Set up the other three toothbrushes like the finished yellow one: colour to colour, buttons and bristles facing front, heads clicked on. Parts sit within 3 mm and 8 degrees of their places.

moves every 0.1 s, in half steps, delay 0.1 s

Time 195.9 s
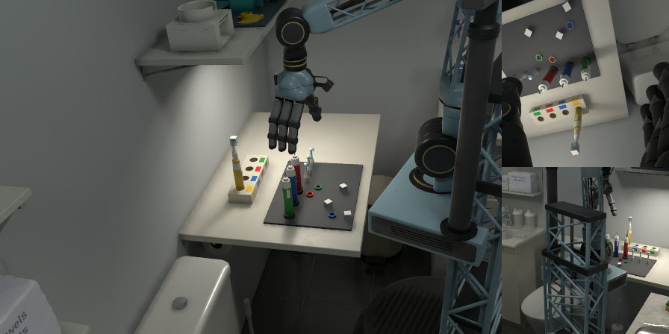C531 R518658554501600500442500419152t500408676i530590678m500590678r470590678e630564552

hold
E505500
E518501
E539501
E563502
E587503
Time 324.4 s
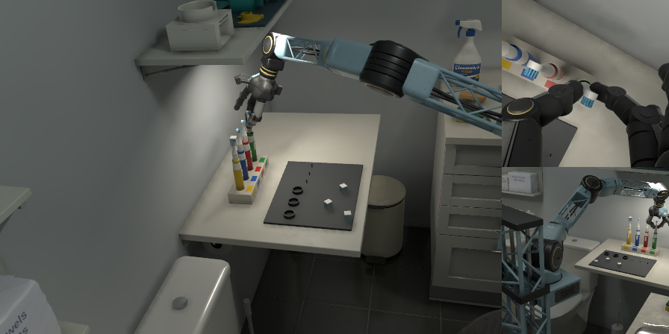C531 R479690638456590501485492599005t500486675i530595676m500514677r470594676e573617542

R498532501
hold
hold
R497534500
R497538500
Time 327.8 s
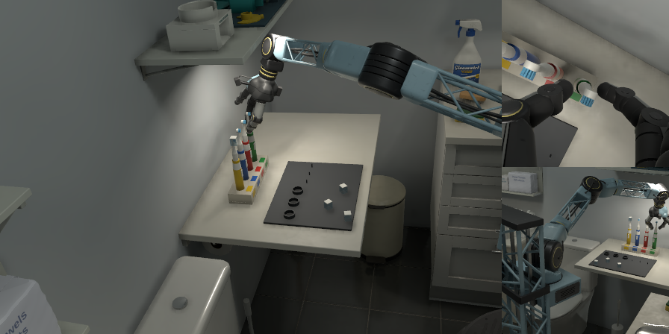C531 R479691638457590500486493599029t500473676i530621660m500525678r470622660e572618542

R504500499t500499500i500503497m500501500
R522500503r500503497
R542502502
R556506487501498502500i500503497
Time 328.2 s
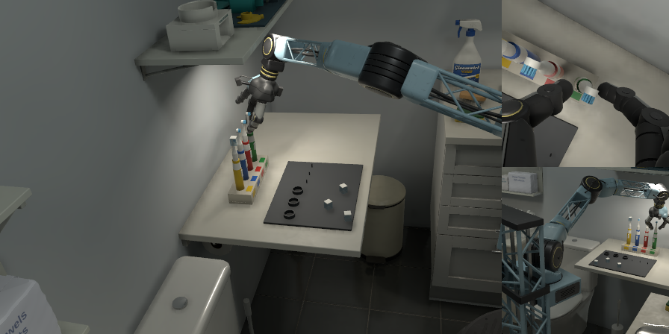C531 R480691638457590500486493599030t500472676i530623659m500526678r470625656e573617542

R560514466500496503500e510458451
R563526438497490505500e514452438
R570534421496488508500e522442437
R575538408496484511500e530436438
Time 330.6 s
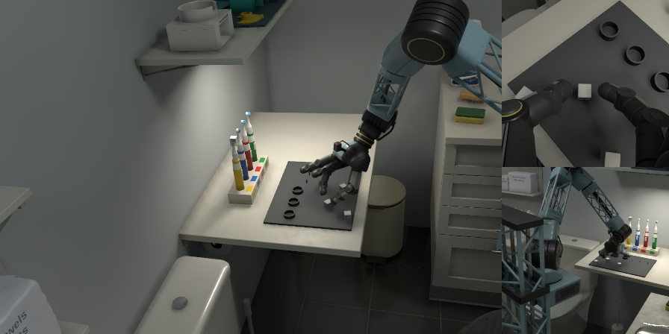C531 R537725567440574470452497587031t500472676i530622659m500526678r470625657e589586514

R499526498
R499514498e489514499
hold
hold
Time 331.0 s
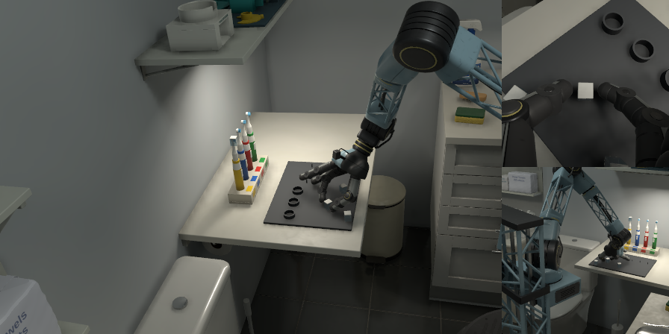C531 R537730567440574470452497587031t500472676i530622659m500526678r470625657e585590515

Rt500501500i500503498m500499500
Rt500505500m500496500
Rm500492500
Rm500496500
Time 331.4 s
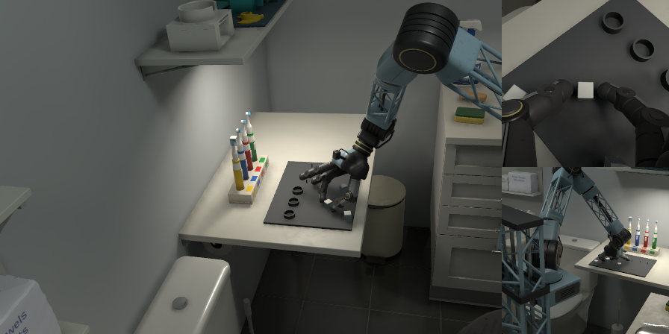C531 R537731567440574470452497587029t500473676i530623658m500525678r470625657e585591514

Rt500504500m500496500
Rt500504500m500496500
Rt500504500
Rt500501500m500498500r500499501
Rt500504499i500496504m500494498r500495504
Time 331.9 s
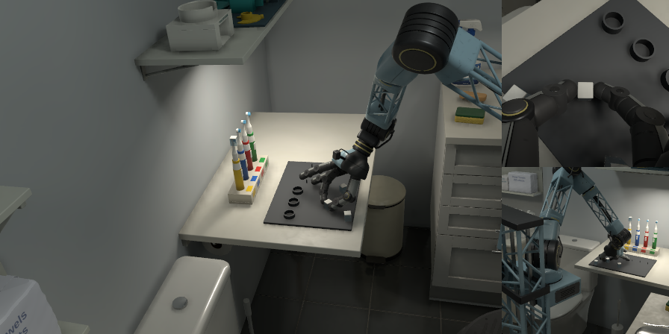C531 R537731567440574470452497587017t500478676i530625657m500519678r470625657e585590514

Rt500505498i500493506m500492497r500493506
Ri500493506r500493506
Rt500506498i500492506m500492497r500492506
Ri500492506r500492506
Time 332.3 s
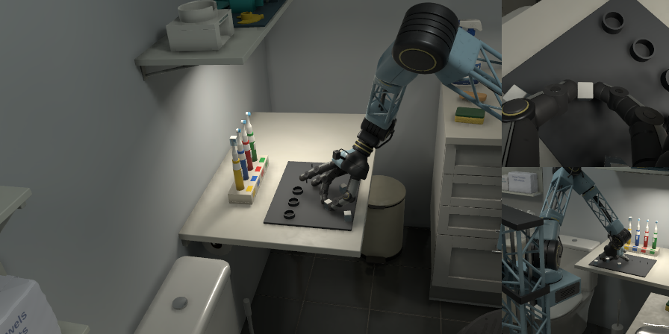C531 R537731567440574470452497587015t500479675i530619662m500518678r470619662e585590514

Ri500492506r500492506
Ri500492505r500492505
R501496502i500492505r500492505
R498484501i500492505r500492505
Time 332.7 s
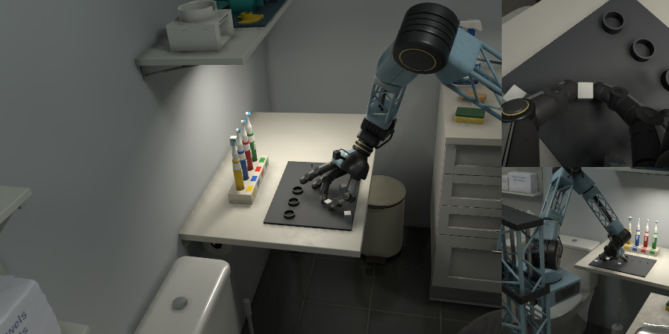C531 R537731567440574470452497587014t500480675i530610668m500518678r470610668e585591514

R492468506500502500500i500492505r500492505
R475450517500508500500i500492504r500492504
R458436531500516500500e528468483
R441428541500524500500e527470476
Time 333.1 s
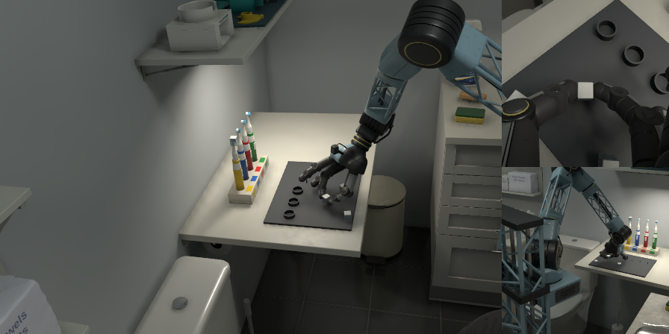C531 R535725569440574471454497589014t500480675i530601674m500518678r470601674e589586514

R432426546500530500500i500497501r500496501e527472476
R427426550501534502500e524476476
R426426551501536502500e520480474
R424428549501538502500e516486472
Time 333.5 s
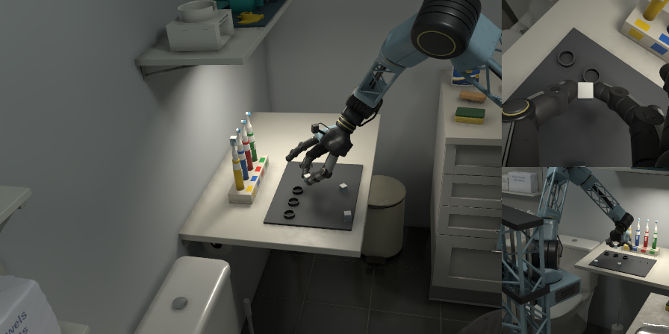C531 R521710578435574483472497596014t500480675i530596676m500518678r470595676e594581509

R424430549501540502500e512490473
R424428549501540502500e506496472
R424428552501538502500e499504476
R423430551501536502500e491512479
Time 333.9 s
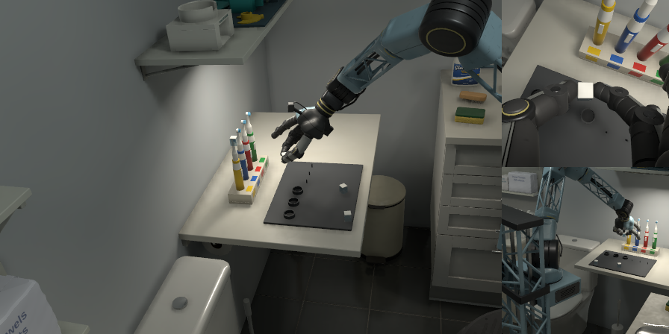C531 R505695589433575501499497600014t500480675i530596676m500518678r470594676e596579504

R424430552501534502500e484520482
R428434547501528502500e477526487
R435442544503522500500e474528493
R449454535501514502500e477524500
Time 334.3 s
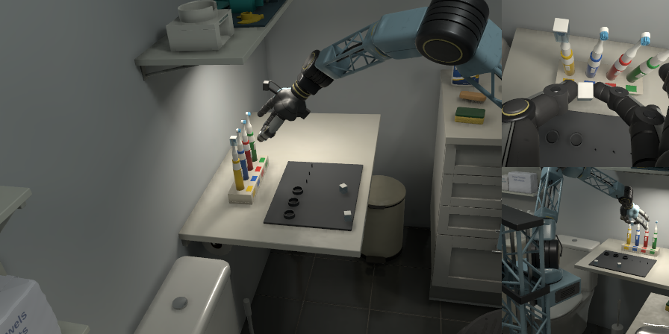C531 R490681600436575516522497598014t500480675i530596676m500518678r470594676e593582501

R466468524501506502500
R483484514
R494494505
hold
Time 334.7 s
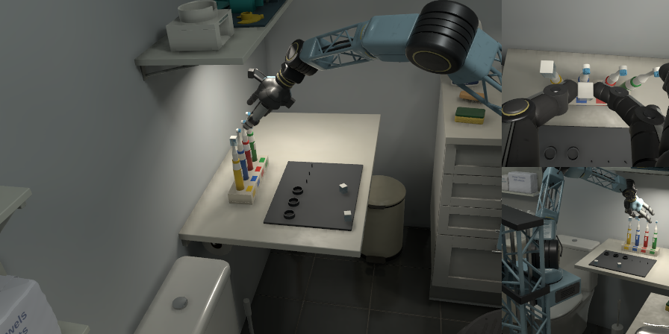C531 R482673606437575521528497596014t500480675i530596676m500518678r470594676e589586502

hold
R496502501503500510500
R490502503506500521500
R488504507507498528500e511486514
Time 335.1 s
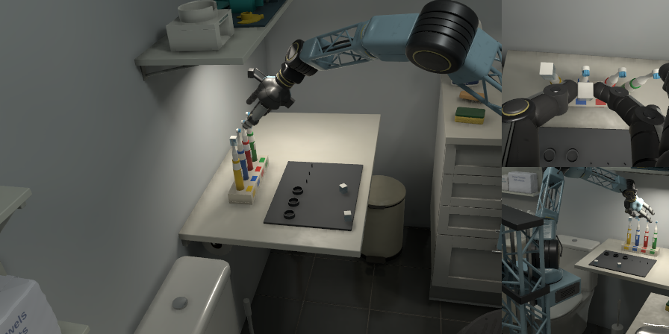C531 R481673606435573521528497596014t500480675i530596676m500518678r470594676e590586502

R486504508508498529500
R485506507508498529500
R485504504505500529500
R488504504505500526500
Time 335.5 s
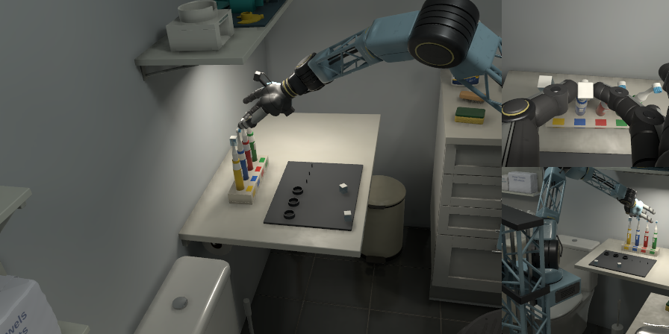C531 R478674607421557524527497596014t500480675i530596676m500518678r470594676e591584504

R489504506505500522500
R494506502504500515500
R497506502502500509500
R500506500
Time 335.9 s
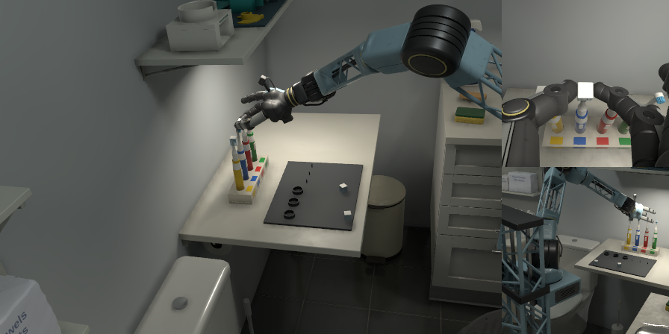C531 R475675608414544526528498596014t500480675i530596676m500518678r470594676e587589503

R498506501
R497502500499500498500
R496500501499500496500
R494498502496500485500
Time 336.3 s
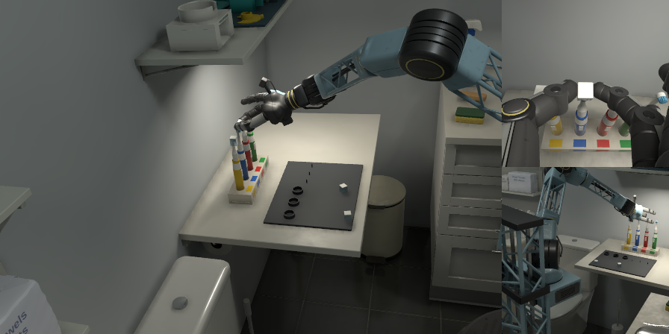C531 R475676608413543526528498596014t500480675i530596676m500518678r470594676e586590503

R491498502496500475500e510486515
R491494502494500469500e501496507
R491498502492500468500e489514499
R491500505494500469500e480524498
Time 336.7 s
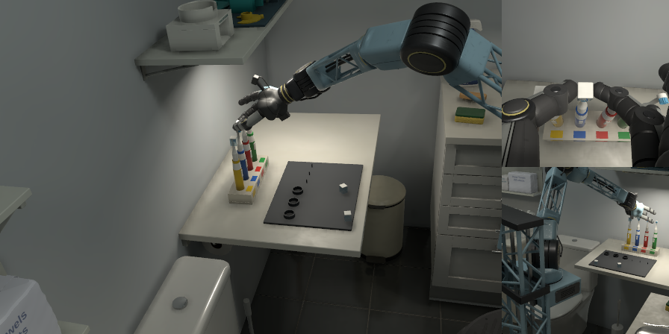C531 R474676608421556524527498596014t500480675i530596676m500518678r470594676e587588505

R492504503494500469500e476530501
R494504502496500475500
R498504501497500487500
hold
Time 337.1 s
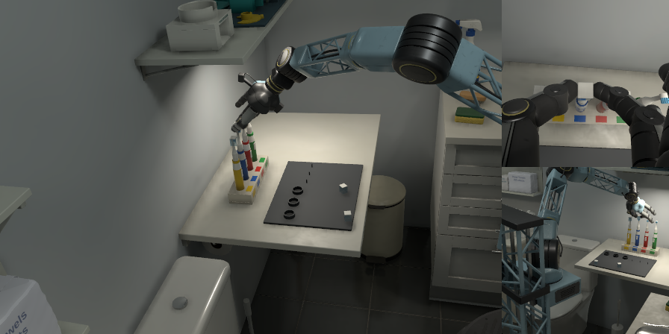C531 R472677609434572521526496596014t500480675i530596676m500518678r470594676e583594505

hold
hold
R500502500
R500506500
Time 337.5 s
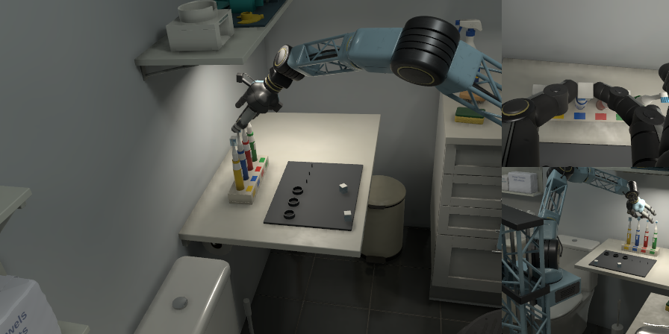C531 R472677609435573520526496596014t500480675i530596676m500518678r470594676e582594505

R502510499
R502514499
R502512499
R501512502
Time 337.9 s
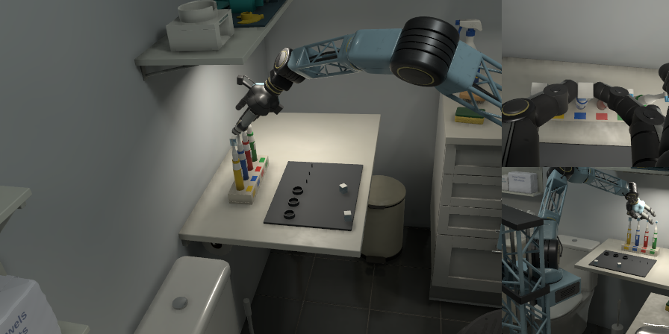C531 R472679609435573520526496596014t500480675i530596676m500518678r470594676e582594505

R500510500
hold
hold
hold
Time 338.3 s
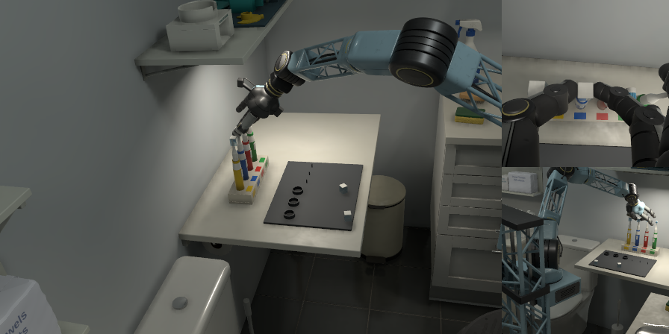C531 R472681609435573520526496596014t500480675i530596676m500518678r470594676e582595506

R501500502
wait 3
Rt500503499m500496499
Rt500501500m500499500
Rt500499500m500501500
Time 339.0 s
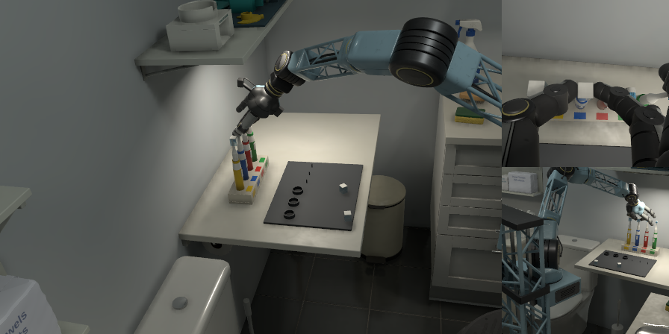C531 R472681609435573520526496596015t500480675i530596676m500518678r470594676e582595506

hold
Rt500498500m500501500
Rt500498500i500502499m500501500r500502499
Rt500495500m500505500
